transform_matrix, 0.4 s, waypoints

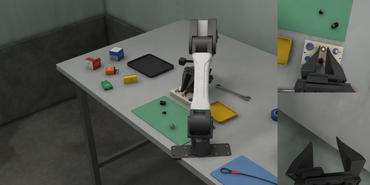R 398 -296 114, -7 2 -100, 5 100 2, 75. L 398 338 44, -30 39 -87, 79 61 0, 21. Camera -1198 371 964, 86 8 -50, 4 -100 -9
right matrix: -0.997 0.050 -0.067 0.398 0.049 0.999 0.019 -0.296 0.068 0.016 -0.998 0.114; gripper: 0.075
left matrix: -0.532 0.791 -0.302 0.398 0.685 0.612 0.395 0.338 0.497 0.003 -0.868 0.044; gripper: 0.021

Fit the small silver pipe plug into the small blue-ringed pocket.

right matrix: -0.997 0.050 -0.067 0.398 0.048 0.999 0.019 -0.296 0.067 0.016 -0.998 0.114
left matrix: -0.530 0.793 -0.301 0.398 0.686 0.610 0.397 0.338 0.498 0.004 -0.867 0.038
